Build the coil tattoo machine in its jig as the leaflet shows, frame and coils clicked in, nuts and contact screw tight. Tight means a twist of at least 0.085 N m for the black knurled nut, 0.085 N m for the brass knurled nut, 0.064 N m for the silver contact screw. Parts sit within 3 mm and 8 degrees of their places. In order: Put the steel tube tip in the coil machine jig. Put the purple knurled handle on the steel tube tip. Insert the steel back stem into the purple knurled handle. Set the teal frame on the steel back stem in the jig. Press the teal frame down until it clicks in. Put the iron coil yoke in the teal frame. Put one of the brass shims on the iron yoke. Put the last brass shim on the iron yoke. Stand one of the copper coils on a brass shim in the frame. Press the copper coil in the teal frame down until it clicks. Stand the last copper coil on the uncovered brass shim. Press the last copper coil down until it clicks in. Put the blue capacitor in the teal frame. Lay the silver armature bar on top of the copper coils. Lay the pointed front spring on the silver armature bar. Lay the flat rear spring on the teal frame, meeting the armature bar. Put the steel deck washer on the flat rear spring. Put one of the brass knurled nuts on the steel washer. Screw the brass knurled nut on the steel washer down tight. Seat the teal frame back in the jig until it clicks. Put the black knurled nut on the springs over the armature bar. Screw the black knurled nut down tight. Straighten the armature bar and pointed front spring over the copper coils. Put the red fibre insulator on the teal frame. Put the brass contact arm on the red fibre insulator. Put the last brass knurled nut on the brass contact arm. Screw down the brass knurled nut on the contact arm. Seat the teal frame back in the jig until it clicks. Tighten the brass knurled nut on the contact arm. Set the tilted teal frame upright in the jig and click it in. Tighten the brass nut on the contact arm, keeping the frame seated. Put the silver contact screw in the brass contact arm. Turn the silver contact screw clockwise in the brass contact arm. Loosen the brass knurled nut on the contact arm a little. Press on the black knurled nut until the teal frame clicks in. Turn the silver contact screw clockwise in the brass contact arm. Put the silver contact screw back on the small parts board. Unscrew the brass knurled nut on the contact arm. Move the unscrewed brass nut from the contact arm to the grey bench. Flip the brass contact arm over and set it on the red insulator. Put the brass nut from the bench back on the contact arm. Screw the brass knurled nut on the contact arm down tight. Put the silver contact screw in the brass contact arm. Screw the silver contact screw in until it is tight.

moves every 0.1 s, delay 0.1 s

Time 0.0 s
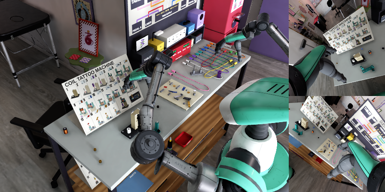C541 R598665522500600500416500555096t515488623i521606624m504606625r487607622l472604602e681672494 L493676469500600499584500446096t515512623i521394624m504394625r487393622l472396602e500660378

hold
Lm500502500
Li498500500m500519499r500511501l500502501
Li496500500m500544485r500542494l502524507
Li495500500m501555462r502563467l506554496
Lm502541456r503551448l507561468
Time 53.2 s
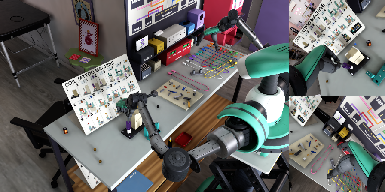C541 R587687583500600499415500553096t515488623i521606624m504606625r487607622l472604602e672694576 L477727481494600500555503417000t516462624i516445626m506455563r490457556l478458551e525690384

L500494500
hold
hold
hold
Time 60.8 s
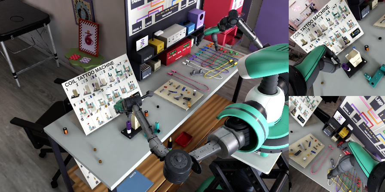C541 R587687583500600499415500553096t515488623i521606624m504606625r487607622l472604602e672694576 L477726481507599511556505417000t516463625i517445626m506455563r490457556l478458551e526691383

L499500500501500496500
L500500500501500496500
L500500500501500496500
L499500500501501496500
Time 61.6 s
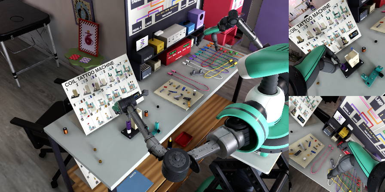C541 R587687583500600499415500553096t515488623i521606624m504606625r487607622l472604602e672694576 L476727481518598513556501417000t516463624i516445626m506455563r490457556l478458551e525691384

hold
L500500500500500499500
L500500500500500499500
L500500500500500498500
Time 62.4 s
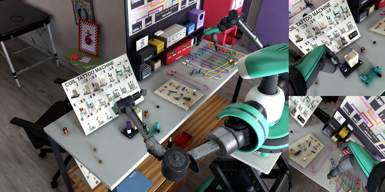C541 R587687583500600499415500553096t515488623i521606624m504606625r487607622l472604602e672694576 L476727482521597514556500417000t516463624i516445626m506455563r490457556l478458551e525692385

L500500499500500499500
L500500499500500498500
L500500500
L500501500
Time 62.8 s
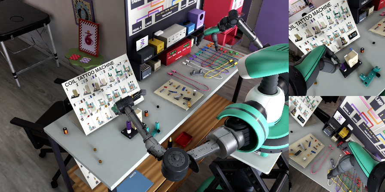C541 R587687583500600499415500553096t515488623i521606624m504606625r487607622l472604602e672694576 L476727481523596514556499417000t516463624i516445626m506455563r490457556l478458551e525692385

L500502500
L500503500
L500503500
hold
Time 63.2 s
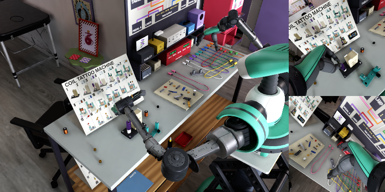C541 R587687583500600499415500553096t515488623i521606624m504606625r487607622l472604602e672694576 L476728482523596515556499417000t516463624i516445626m506455563r490457556l478458551e525692385

hold
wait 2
L500499499501500500500
L500499499502500500500
L500499499502500500500
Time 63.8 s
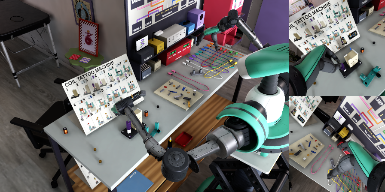C541 R587687583500600499415500553096t515488623i521606624m504606625r487607622l472604602e672694576 L476728481523596515556500417000t516463624i516445626m506455563r490457556l478458551e525692385

L500500500502500500500t500489496
hold
L500500500501500500500
L500499499501500501500
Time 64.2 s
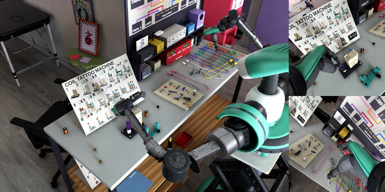C541 R587687583500600499415500553096t515488623i521606624m504606625r487607622l472604602e672694576 L476728481523596517556502417000t515463624i516445626m506455563r490457556l478458551e525692384

L501499499502500501500
hold
L500499500502500500500
hold
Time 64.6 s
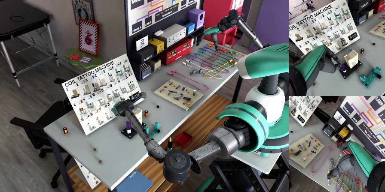C541 R587687583500600499415500553096t515488623i521606624m504606625r487607622l472604602e672694576 L476728481522596519556504417000t515463624i516445626m506455563r490457556l478458551e526692383

L500501500
hold
hold
hold
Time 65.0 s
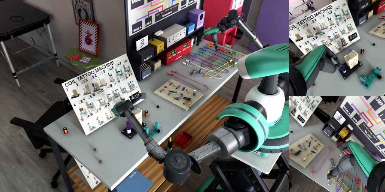C541 R587687583500600499415500553096t515488623i521606624m504606625r487607622l472604602e672694576 L476728481523595520556504417000t515463624i516445626m506455563r490457556l478458551e526692383

L500500500
L500501500
hold
L501501500
L501501500
hold
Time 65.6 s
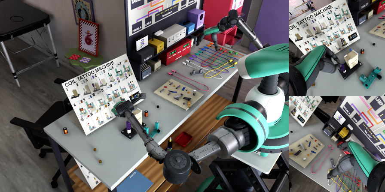C541 R587687583500600499415500553096t515488623i521606624m504606625r487607622l472604602e672694576 L476729481523595520556504417000t515463624i516445626m506455563r490457556l478458551e526692383

L500501500500500501500
L500501500
hold
hold
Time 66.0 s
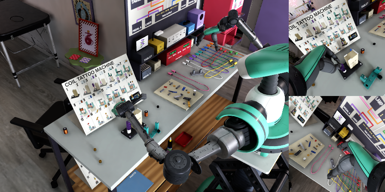C541 R587687583500600499415500553096t515488623i521606624m504606625r487607622l472604602e672694576 L476729481522595520556505417000t515463624i516445626m506455563r490457556l478458551e526692382

hold
L500500500
L500501500
hold
L500501500
L500501499
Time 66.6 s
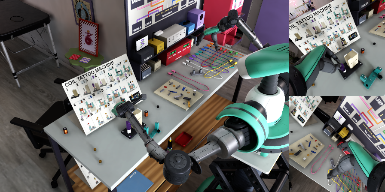C541 R587687583500600499415500553096t515488623i521606624m504606625r487607622l472604602e672694576 L476730481522595520556505417000t515463624i516445626m506455563r490457556l478458551e526692382

L500502499500500499500
hold
hold
hold
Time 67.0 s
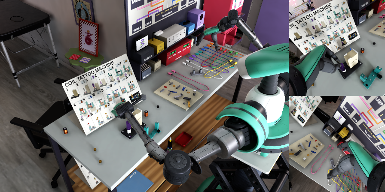C541 R587687583500600499415500553096t515488623i521606624m504606625r487607622l472604602e672694576 L476730481523595520556504417000t515463624i516445626m506455563r490457556l478458551e526692383

L501501500
L501503500
L500505500
L500505500
L500506500
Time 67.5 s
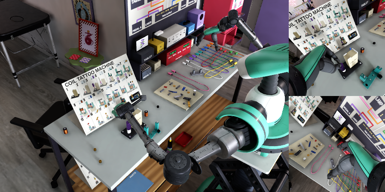C541 R587687583500600499415500553096t515488623i521606624m504606625r487607622l472604602e672694576 L477731481523595520556504417000t515463624i516445626m506455563r490457556l478458551e526692382

L501506500
L500506500
L500506500
L500506500501499501500
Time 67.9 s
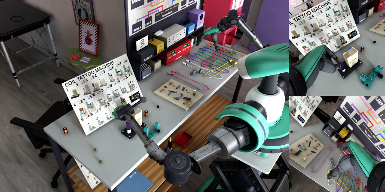C541 R587687583500600499415500553096t515488623i521606624m504606625r487607622l472604602e672694576 L477734481523595520556504417000t515463624i516445626m506455563r490457556l478458551e527693382

hold
L501501500500500500500
L500500500
hold
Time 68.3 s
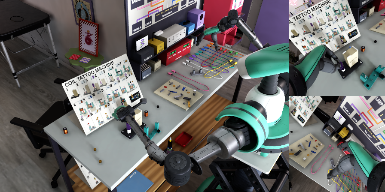C541 R587687583500600499415500553096t515488623i521606624m504606625r487607622l472604602e672694576 L477736481522595521556505417000t515463624i516445626m506455563r490457556l478458551e527693382

hold
Lt501494498i501507497
Lt500499500i500501500
Lt500501500i500499500
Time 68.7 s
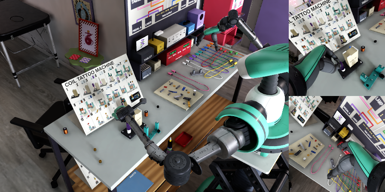C541 R587687583500600499415500553096t515488623i521606624m504606625r487607622l472604602e672694576 L477736481522595521556505417000t515463624i516445626m506455563r490457556l478458551e527693382

Lt500501500i500498500
Lt500502500i500498500
Lt500502500i499497500
Lt500503500i499497500
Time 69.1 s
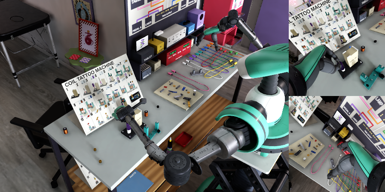C541 R587687583500600499415500553096t515488623i521606624m504606625r487607622l472604602e672694576 L477736481522595521556505417002t515465624i516443626m506455563r490457556l478458551e527693382

Lt500502500i499496500m500500503r500501502l500501501
Lt500501500m500501506r500502506l501502505
Lm500503506r500502504l501501504
L500497500m500501506r500501507l501501506
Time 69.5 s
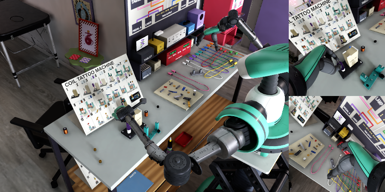C541 R587687583500600499415500553096t515488623i521606624m504606625r487607622l472604602e672694576 L477736481522595521556505417006t515468624i515439626m506456567r490458559l478460554e527693382

L500492500m500499504r500501505
L500485500m500499504l500501504
L501478500r500500502l500500502
L501477500r500500501
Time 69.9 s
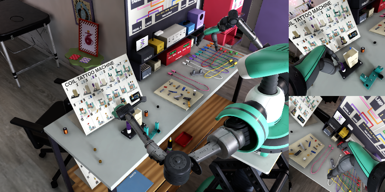C541 R587687583500600499415500553096t515488623i521606624m504606625r487607622l472604602e672694576 L477730481522595521556505417006t515468624i515438626m507456573r490460565l478461559e527692382

L501486500m500500501
L500495500
hold
hold
L502496500500503501500t500501500
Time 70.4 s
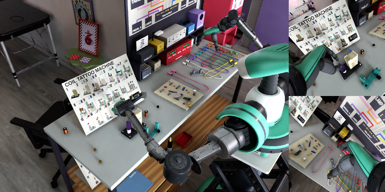C541 R587687583500600499415500553096t515488623i521606624m504606625r487607622l472604602e672694576 L477727481522595521556505417006t515468624i515438626m507456574r490460566l478461559e526692382

L505493500500506502500t500507500i500494499
L509494501500511503500t500512500i500488499
L512498501500515504500t500516500i500484500
L514501501500517504500t500517500i500482500
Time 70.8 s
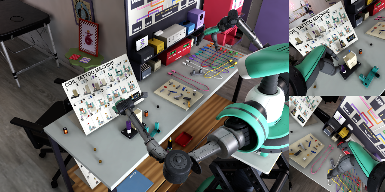C541 R587687583500600499415500553096t515488623i521606624m504606625r487607622l472604602e672694576 L478725481521596519549506413014t515474624i515433625m507456574r490460566l478461559e526692383

L515501501499518504500t500518500i500482500
L516501502499519505500t500518500i500482500
L516501502500519505500t500518500i500484500
L516501501500519504500t500515499i500487499e497499505
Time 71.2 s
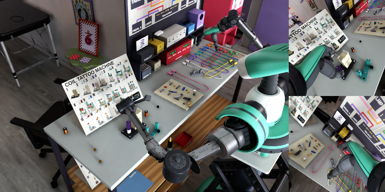C541 R587687583500600499415500553096t515488623i521606624m504606625r487607622l472604602e672694576 L484726482519597513526508404048t515495625i515410626m507456574r490460566l478461559e526693384

L515501500499519504500e497498505
L515501501499519505500
L516502501500519505500
L516501501500519504500
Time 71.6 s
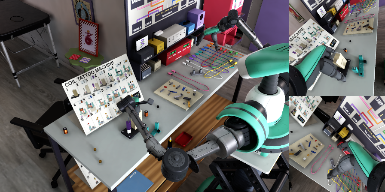C541 R587687583500600499415500553096t515488623i521606624m504606625r487607622l472604602e672693576 L491726482515599507496508400069t515510624i515397624m507456574r490460566l478461559e525693386

L516501501499519504500
L516501501499519504500
L516501501500519505500
L515501501500519505500
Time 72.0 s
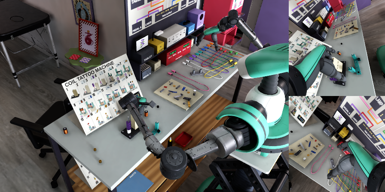C541 R587687583500600499415500553096t515488623i521606624m504606625r487607622l472604602e672693576 L496727482511599504472507404069t515510624i515397624m507456574r490460566l478461559e523693388

L515501501499519505500
L514501501499519504500
L513502501499518504500
L513505501500516504500
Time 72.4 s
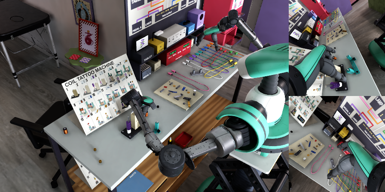C541 R587687583500600499415500553096t515488623i521606624m504606625r487607622l472604602e672693576 L502727482505600501447504415069t515510624i515397624m507456574r490460566l478461559e522695391

L512509500500514503500
L509518500500509502500
L504524500
L501518500
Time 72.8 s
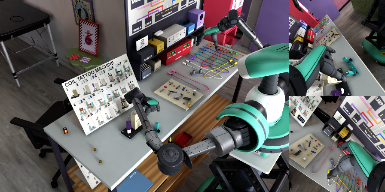C541 R587687583500600499415500553096t515488623i521606624m504606625r487607622l472604602e672693576 L507733483500600501431501427069t515510624i515397624m507456574r490460566l478461559e522697393

hold
hold
hold
hold
L500509500
